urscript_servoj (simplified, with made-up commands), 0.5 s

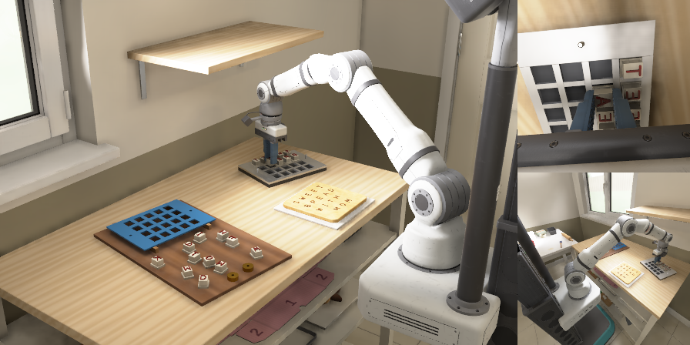R joints 21 50 68 0 62 -91, 692 -241 43, 0 0 -100, 94 -34 0, 22. Torso joints 405. Base. Camera -370 1370 834, 52 -76 -40, -82 -57 0
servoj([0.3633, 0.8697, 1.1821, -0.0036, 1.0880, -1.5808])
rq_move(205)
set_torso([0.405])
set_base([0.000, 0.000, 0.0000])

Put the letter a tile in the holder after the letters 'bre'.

servoj([0.3636, 0.8838, 1.1895, -0.0036, 1.0659, -1.5808])
rq_move(255)
